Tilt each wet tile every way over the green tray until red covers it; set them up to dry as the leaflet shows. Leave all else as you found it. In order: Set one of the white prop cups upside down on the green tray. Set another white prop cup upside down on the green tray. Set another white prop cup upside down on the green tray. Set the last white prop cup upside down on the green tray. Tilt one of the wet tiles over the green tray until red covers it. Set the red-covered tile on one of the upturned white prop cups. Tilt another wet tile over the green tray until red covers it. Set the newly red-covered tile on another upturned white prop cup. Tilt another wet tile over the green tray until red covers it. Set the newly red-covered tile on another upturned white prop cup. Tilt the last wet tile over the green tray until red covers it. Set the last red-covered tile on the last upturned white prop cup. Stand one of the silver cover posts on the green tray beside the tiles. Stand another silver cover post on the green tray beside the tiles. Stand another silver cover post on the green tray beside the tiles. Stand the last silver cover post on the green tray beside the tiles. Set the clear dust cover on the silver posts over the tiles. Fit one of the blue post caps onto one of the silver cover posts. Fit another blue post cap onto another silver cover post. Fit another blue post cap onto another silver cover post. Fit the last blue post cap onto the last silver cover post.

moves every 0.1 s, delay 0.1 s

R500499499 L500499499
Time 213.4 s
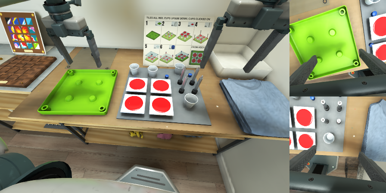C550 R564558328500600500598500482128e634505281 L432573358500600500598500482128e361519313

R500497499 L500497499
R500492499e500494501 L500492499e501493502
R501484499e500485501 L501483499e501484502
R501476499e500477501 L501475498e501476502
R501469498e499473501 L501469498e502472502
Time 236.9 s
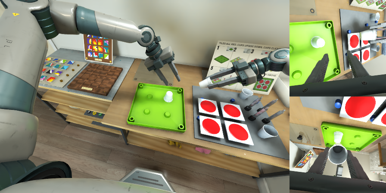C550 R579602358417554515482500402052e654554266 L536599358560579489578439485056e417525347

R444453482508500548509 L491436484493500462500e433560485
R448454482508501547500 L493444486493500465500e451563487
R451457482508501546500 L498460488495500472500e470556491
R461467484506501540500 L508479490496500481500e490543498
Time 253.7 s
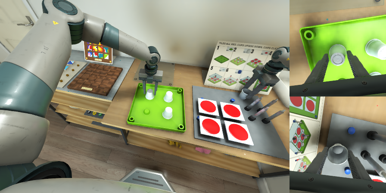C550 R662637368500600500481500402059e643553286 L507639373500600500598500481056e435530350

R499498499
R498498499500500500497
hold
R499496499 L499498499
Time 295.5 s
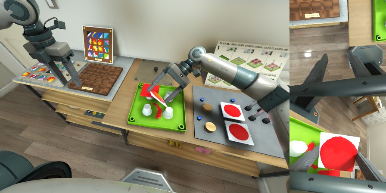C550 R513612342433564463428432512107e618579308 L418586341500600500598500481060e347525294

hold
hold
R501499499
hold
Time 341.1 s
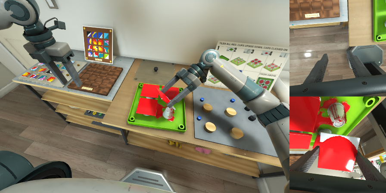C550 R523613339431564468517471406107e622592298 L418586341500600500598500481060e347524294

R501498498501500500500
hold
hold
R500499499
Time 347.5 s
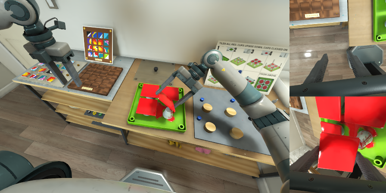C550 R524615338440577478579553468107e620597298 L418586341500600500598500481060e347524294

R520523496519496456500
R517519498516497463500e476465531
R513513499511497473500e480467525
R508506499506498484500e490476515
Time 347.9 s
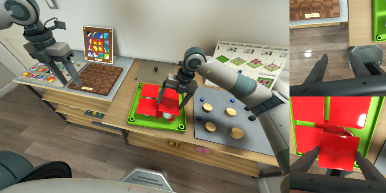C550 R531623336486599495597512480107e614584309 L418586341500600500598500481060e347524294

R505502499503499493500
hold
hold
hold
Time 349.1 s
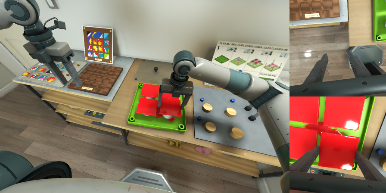C550 R533625336500600500598500482107e611578312 L418586341500600500598500481060e347524294

R501517500e505492499
R501516500e504494499
R501513499e504495499
R501510499e503495500
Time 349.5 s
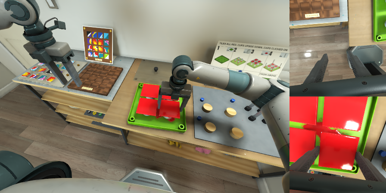C550 R533631337500600500598500482107e613576312 L418586341500600500598500481060e347524294

Re502496500
hold
R501502499
hold
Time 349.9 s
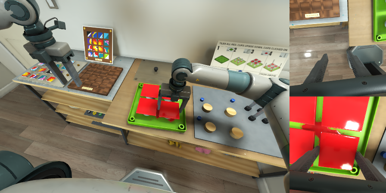C550 R533633337500600500598500482107e613574312 L418586341500600500598500481060e347524295

hold
hold
R501502499500500500510
R501502499500500500505
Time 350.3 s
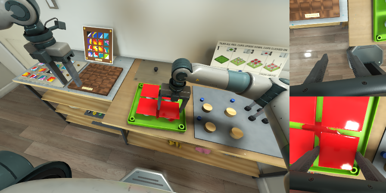C550 R533633337500600500598500482107e613574312 L418586341500600500598500481060e347524295

hold
hold
hold
R500493499
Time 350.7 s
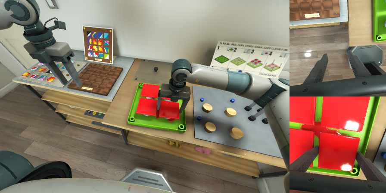C550 R533634337500600500598500482112e613575312 L418586341500600500598500481060e347524294

R501486499
R505477499500502501500
R512470498500505501500
R531471497500512500500
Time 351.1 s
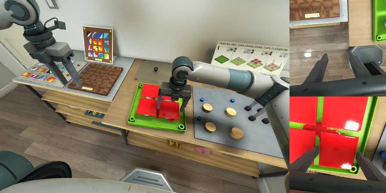C550 R533630337500600500598500481112e614572312 L418586341500600500598500481060e347524294

R552476495500519500500
R571483494500526500500
R579487493499529500460
R582489493499531500460
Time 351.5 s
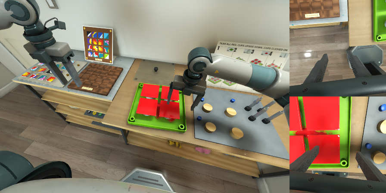C550 R548621336500600500593500462112e626567304 L418586341500600500598500481060e348524294

R582489493500531500460
R582489493500531499460
R583489493500531499460e541487442
R583489493500531499487e535488443
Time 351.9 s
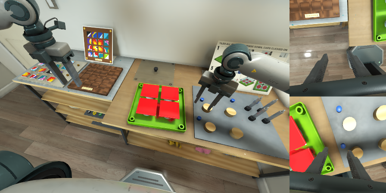C550 R576618334499600500572501431043e644564284 L418586341500600500598500481060e347524294

R583489494500531500500e530488445
R582489494500531500500e525489448
R582489494500531499500
R582489493500531499500
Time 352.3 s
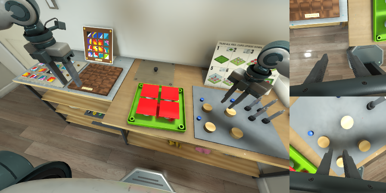C550 R604614332499600500542500409030e655560264 L418586341500600500598500481060e347524295

R582489493500531499500
R580490493500530499500
R577490494500529499500
R564497495500524499500
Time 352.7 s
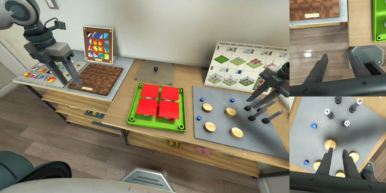C550 R633611329499600500506500400030e660557250 L418586341500600500598500481060e347524295

R546505496500517499500
R527509497500510499500
hold
hold
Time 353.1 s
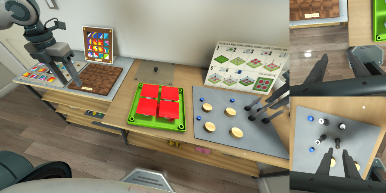C550 R651612328499600500483500402030e661557244 L418586341500600500598500481060e347524295

hold
hold
hold
hold
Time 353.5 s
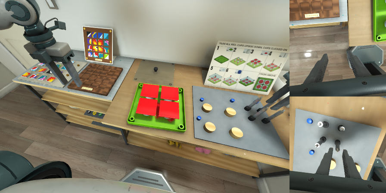C550 R652612328500600500481500402030e661557244 L418586341500600500598500481060e347524295

R498499500
hold
hold
hold
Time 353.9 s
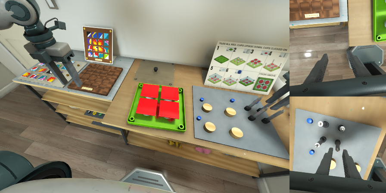C550 R651612328500600500481500402030e661557244 L418586341500600500598500481060e347524295

R499509499
R500521499
R500533499
R500537499
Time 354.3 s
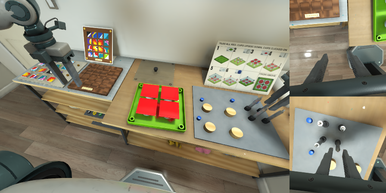C550 R651615328500600500481500402030e661558244 L418586341500600500598500481060e347524295

R500532499
R499523499
R499513499
hold
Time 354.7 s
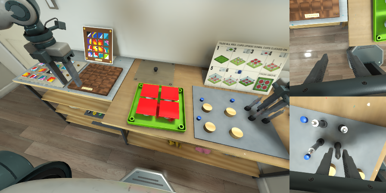C550 R651627328500600499481499402030e661561243 L418586341500600500598500481060e347524295

hold
R500499499
hold
hold
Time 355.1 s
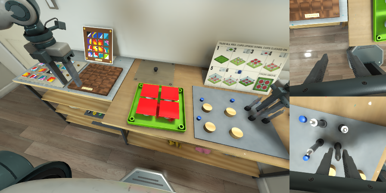C550 R651628328500600500481500402030e661562243 L418586341500600500598500481060e347524295

hold
R500499499501501500477
hold
R499499499500500500500
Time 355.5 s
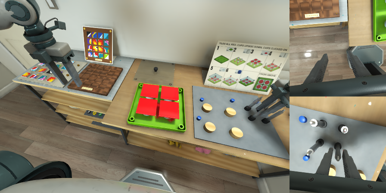C550 R651628328500600500481500402030e661562243 L418586341500600500598500481060e347524295

R499499499
R499497499
R500489499
R499478499e500492503
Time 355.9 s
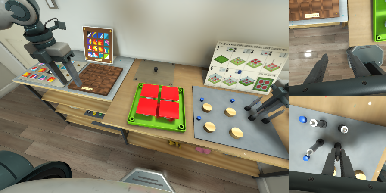C550 R651628328500600500481500402015e661562243 L418586341500600500598500481060e347524295

R495466501e500488505
R488459504
R468464512
R448473520
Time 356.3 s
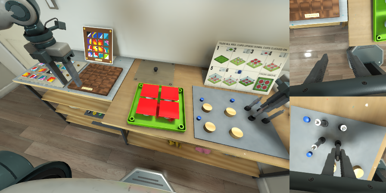C550 R650619328500600500481500402015e661558244 L418586341500600500598500481060e347524295

R433484527
R427491529
R425494530
R424496529
